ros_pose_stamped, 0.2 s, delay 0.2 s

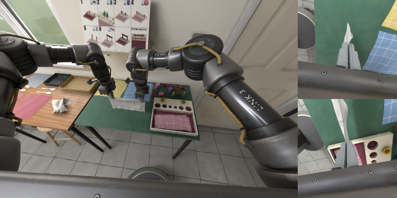R 541 68 962, 0 0 -100, 99 -11 0, 2. L 561 271 962, 0 0 -100, 99 -10 0, 2. Base. Head 3 49. Camera 128 4 1446, 66 3 -75, 5 -100 0
right_pose: {position: {x: 0.5410, y: 0.0681, z: 0.9622}, orientation: {x: -0.744, y: -0.669, z: 0.000, w: 0.001}}
right_gripper: {position: 0.0020}
left_pose: {position: {x: 0.5609, y: 0.2710, z: 0.9623}, orientation: {x: 0.743, y: 0.670, z: 0.000, w: 0.003}}
left_gripper: {position: 0.0019}
base: {forward: 0.0000, left: 0.0000, turn_left: 0.000}
head: {pan: 0.050, tilt: 0.849}

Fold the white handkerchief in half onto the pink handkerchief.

right_pose: {position: {x: 0.5411, y: 0.0681, z: 0.9618}, orientation: {x: -0.744, y: -0.669, z: 0.000, w: 0.001}}
right_gripper: {position: 0.0000}
left_pose: {position: {x: 0.5612, y: 0.2711, z: 0.9616}, orientation: {x: 0.742, y: 0.670, z: -0.001, w: 0.003}}
left_gripper: {position: 0.0000}
